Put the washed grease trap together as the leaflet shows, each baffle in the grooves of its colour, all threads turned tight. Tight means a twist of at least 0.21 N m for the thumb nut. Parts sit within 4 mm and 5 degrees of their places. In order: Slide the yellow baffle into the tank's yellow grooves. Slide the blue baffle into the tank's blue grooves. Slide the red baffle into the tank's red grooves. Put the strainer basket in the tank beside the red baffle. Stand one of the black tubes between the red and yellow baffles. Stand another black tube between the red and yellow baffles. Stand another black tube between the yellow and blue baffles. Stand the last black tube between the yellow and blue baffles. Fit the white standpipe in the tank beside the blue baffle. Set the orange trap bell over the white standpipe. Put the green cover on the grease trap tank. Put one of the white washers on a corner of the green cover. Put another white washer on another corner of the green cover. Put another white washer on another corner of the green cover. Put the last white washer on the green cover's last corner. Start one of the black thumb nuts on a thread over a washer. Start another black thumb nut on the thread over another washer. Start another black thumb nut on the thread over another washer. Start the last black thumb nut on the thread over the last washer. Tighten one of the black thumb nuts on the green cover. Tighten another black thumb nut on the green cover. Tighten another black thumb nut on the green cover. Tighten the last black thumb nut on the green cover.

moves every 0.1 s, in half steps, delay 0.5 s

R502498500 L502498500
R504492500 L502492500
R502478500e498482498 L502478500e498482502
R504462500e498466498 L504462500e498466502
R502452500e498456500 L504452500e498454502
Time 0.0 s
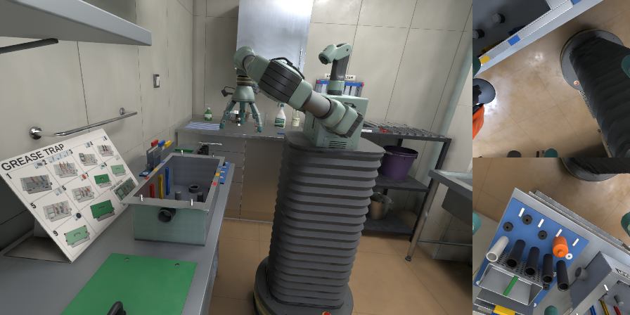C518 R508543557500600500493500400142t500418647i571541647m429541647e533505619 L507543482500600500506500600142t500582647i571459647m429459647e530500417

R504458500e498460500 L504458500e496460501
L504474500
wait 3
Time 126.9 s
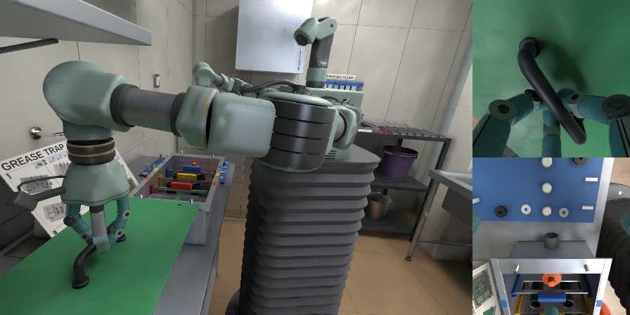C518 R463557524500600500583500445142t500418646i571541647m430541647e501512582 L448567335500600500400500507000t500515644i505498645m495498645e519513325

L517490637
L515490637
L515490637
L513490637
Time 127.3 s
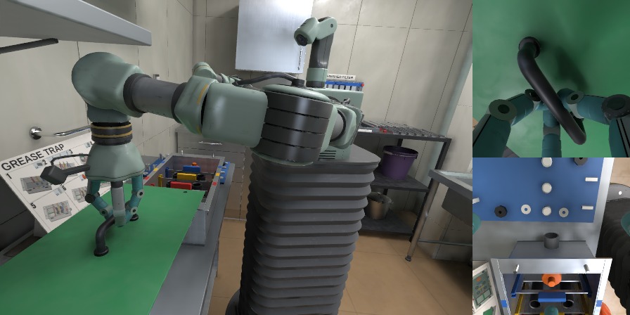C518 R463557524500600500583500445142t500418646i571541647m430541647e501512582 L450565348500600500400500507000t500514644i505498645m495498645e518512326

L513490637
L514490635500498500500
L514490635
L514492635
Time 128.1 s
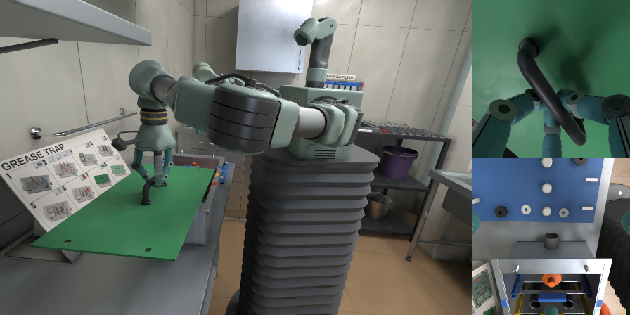C518 R463557524500600500583500445142t500418646i571541647m430541647e501512582 L454565389500600500400500506000t500514644i505499645m495498645e503513339

L520490633
L520492631
L519492625
L518492615
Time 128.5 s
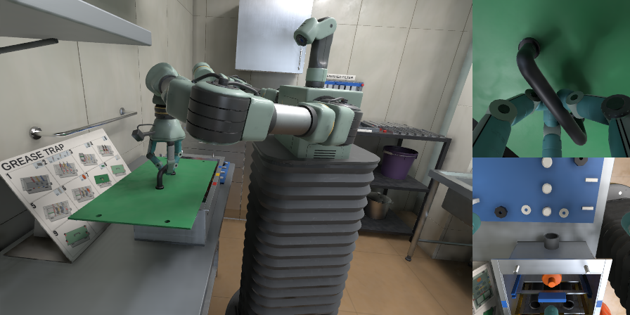C518 R463558524500600500583500445142t500418646i571541647m430541647e501512582 L456565410501600499400501506000t500514644i504499645m495498645e493513351

L517494593
L514498568
L509498541
hold
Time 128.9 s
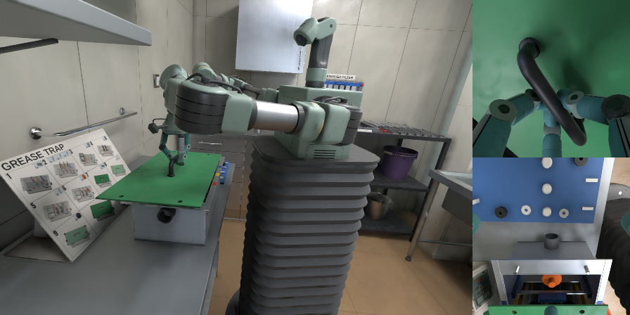C518 R463558524500600500583500445142t500418646i571541647m430541647e501512582 L458565430501600499400501506000t500514644i505499644m495498645e484514366

hold
hold
L504492499502500502500
hold
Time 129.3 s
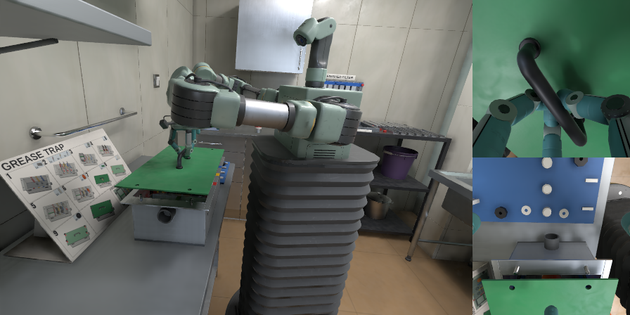C518 R463558525500600500583500445142t500418646i571541647m430541647e501512582 L460565446501600499400501506000t500514644i504499644m495499645e480514379

hold
hold
hold
hold
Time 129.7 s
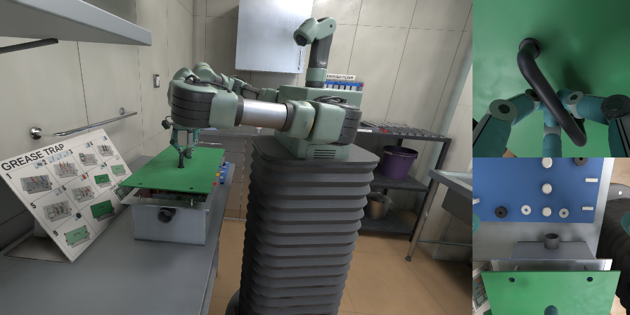C518 R463558524500600500583500445142t500418646i571541647m430541647e501512582 L461566449501600499400501505000t500513644i504499644m495499645e479515382

L504490497
L505490495
hold
hold
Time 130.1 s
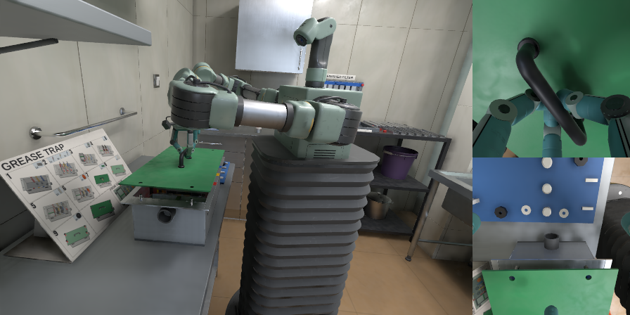C518 R463558524500600500583500445142t500418646i571541647m430541647e501512582 L461566449500600500400500505000t500513644i504499644m495499645e479515381

hold
hold
Rt500509500i492496500m507496500 L504500497504500499500
R504494499t500513500i489494500m510494500 L505508495506500499500
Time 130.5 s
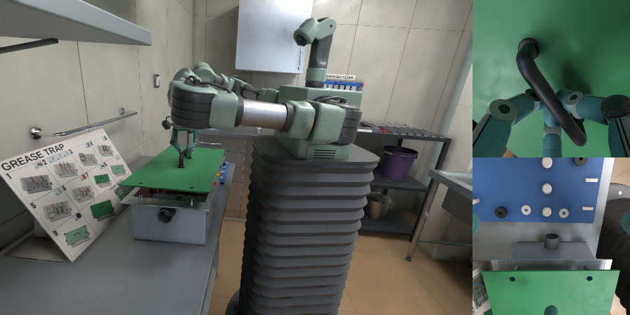C518 R463558524500600500583500445142t500418646i571541647m430541647e501512582 L461566449500600500400500506000t500513644i504499644m495499645e479515381

Rt500512500i490494500m510494500 L505516495
Rt500508500i491494500m509495500 L504518497504500499500
Rt500506500i490494500m509495500 L504520499
Rt500505500i490494500m509495500 L504520499
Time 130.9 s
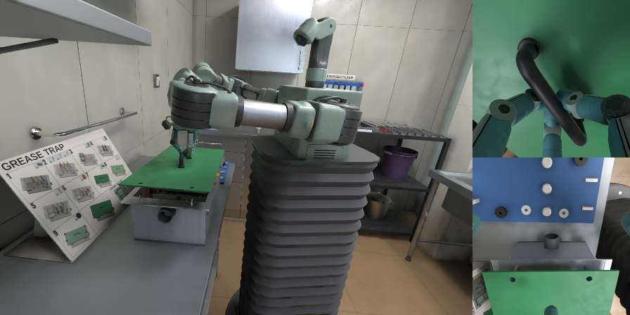C518 R463558524500600500583500445142t500418646i571541647m430541647e501512582 L461566448500600500400500506000t500513644i504499644m495499645e479515381

Rt500505500i490495500m509495500 L504524499
Rt500507500i490495500m509495500 L504524499
Rt500508500i490494500m509494500 L504516499
Rt500508500i490494498m510494500
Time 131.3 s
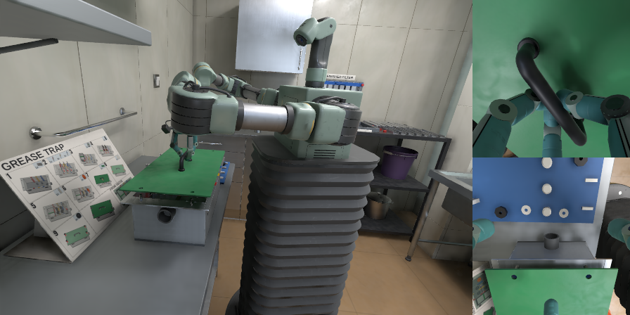C518 R463557524500600500583500445120t500432647i559534647m441534647e501512582 L461569448501600502400501506000t500513644i504499644m495499645e479518379

Rt500508500i490494494m510494496 Lm534518465
Rt500508500i490494489m510494491
Rt500508500i489494488m511494487
Rt500511494i490494491m510495489
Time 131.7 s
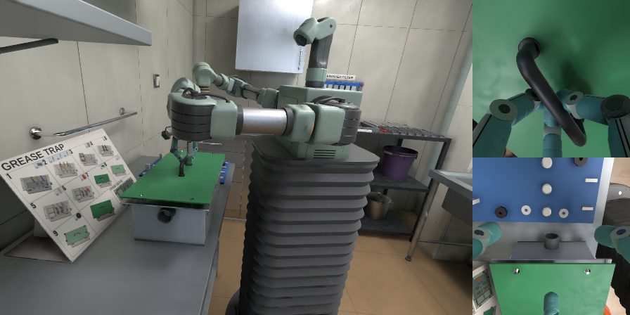C518 R463557525500600500583500445097t500439647i547527647m452528647e501512582 L461574448502600503400502506000t500513644i505499644m495499645e479521379

Rt500512491i497498496m508496494
Rt500511489i498499499m503498498
R504496497t500512491i498499500m503498500
R505496495t500509496i498499499m502499499
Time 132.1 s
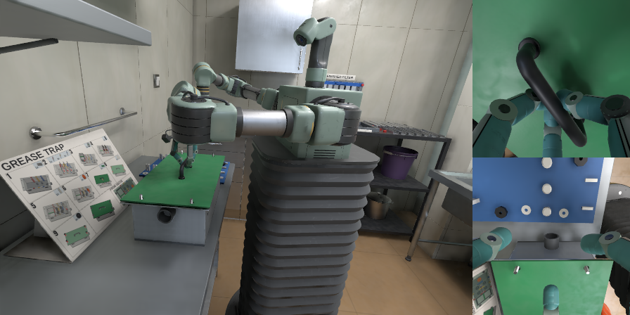C518 R463557524500600500583500445070t500449647i533519641m465520643e501512582 L461575448502600503400502506000t500513644i505500644m495499645e479523379

Rt500502503i493496497m507496497
Rt500496502i499500500m501500500
Rt500499498
Rt500502495
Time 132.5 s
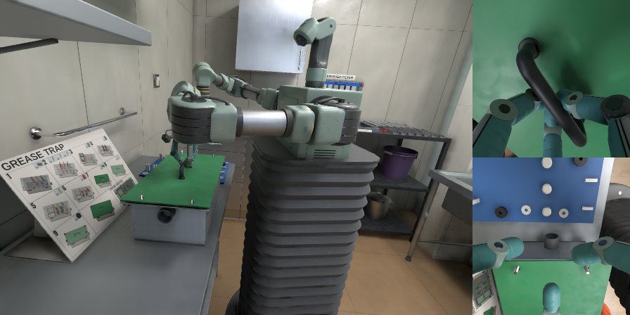C518 R463557525500600500583500445047t500464638i526515633m475515633e501512582 L461575448502600503400502506000t500513644i505500644m495499645e479523379

Rt500504497
Rm499500500
Rt500502500 L502496498t500477485i470515471m530516470
Lt500490494i486506488m514506487
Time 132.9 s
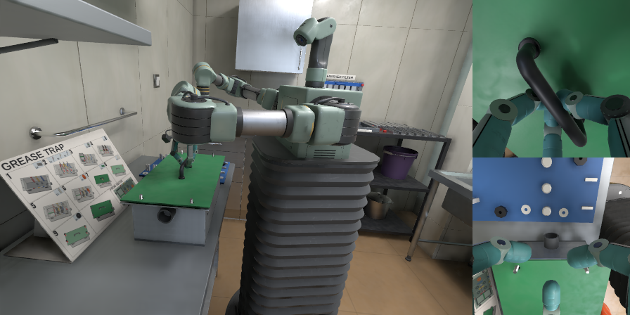C518 R463557524500600500583500445037t500469637i521512631m479512631e501512582 L461575448502600503400502506000t500513644i505500644m495499645e479523379

L502494498t500506501i508493500m492493500
Lt500511503i517488502m484489502
L504482499t500512503i516490503
L504472497t500509502i513493502m487493502
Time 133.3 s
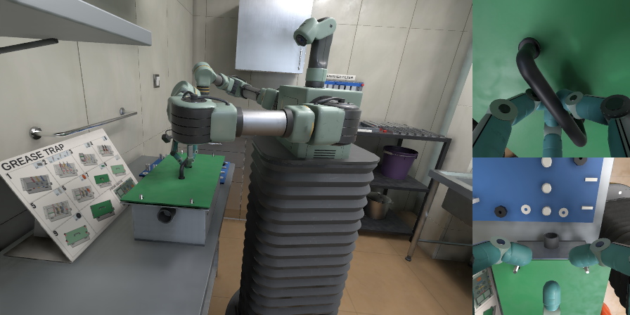C518 R463557524500600500583500445038t500472633i523514632m477514633e501512582 L461575448502600503400502506000t500513644i505500644m495499645e479523379

L505462495t500503500i505497501m495497501
L505452491i501499500
L513444477t500499500
L526436455t500499500
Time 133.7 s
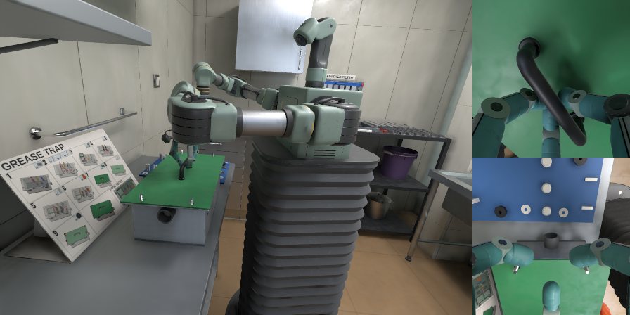C518 R464557524500600500583500445038t500473633i523514632m477513633e501512582 L461575448501600503400501506012t500518645i510494644m490494644e479523379

L541434429
L552434404e537466410
L561442385e547474397
L564454373498500500500e559480384
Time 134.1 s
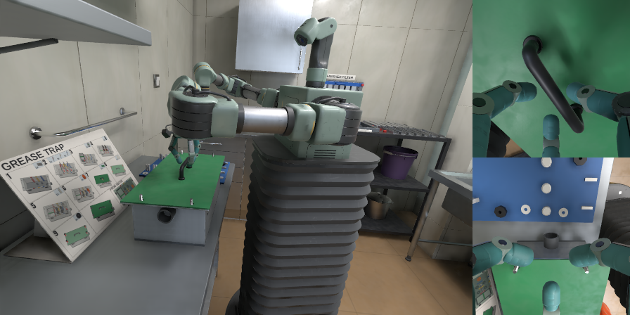C518 R464557524500600500583500445038t500473633i523514632m477513633e501512582 L461571448501600503400501506035t500526647i522487647m478487647e480519379

L565466367e567486383
L565476363
L565484363498500500500
L565490363
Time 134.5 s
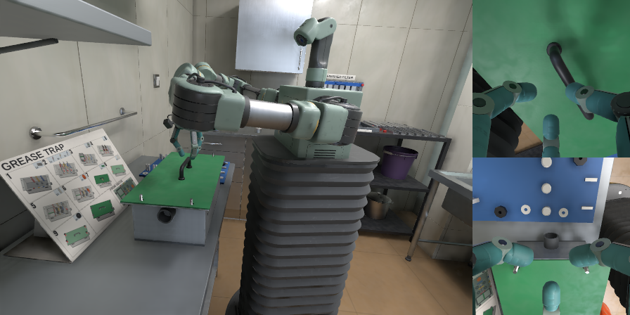C518 R464557524500600500583500445038t500473633i523514632m477513633e501512582 L465561440501600503400501506034t500525647i521487646m478487647e483513370

L568494361498500500500
L568496361
L569498363
L571498366498500500500
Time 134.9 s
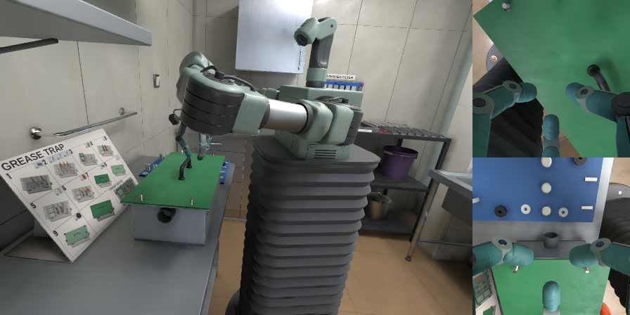C518 R464557524500600500583500445038t500473633i523514632m477513633e501512582 L474555420501600503400501506034t500525647i521487646m478487647e492511352

L571496366
L573494368496500501500
L576492370
L580490371
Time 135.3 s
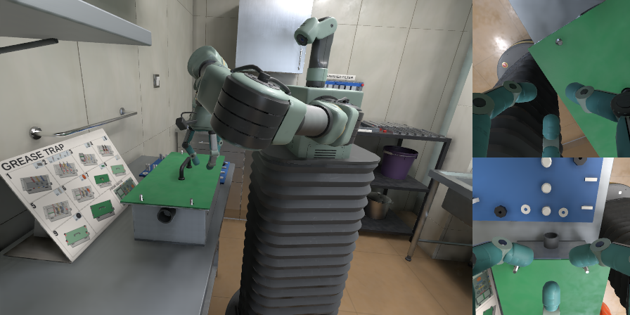C518 R464557524500600500583500445038t500473633i523514632m477513633e501512582 L484554399500600502400500505034t500525647i521487646m478487647e508510334

L580492375
L577494381
L565498395
L550500418
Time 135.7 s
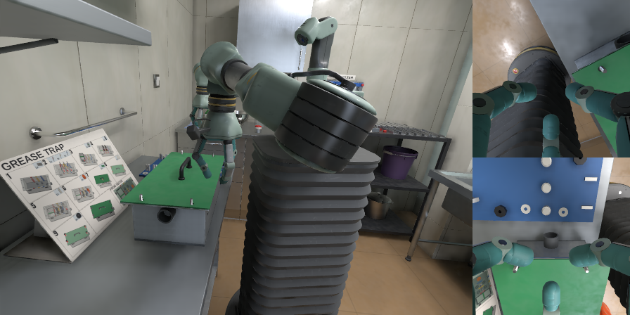C518 R464557524500600500583500445038t500473632i523514632m477513633e501512582 L494554378500600502400500505034t500525647i521487646m478487647e530511320

L535502444
hold
hold
L504498497
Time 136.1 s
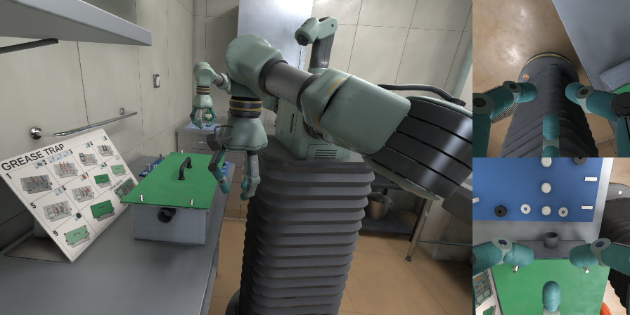C518 R464557524500600500583500445038t500473632i523514632m477513633e501512582 L505553359500600501400499505034t500525647i521487646m478487647e554515312

hold
hold
hold
hold
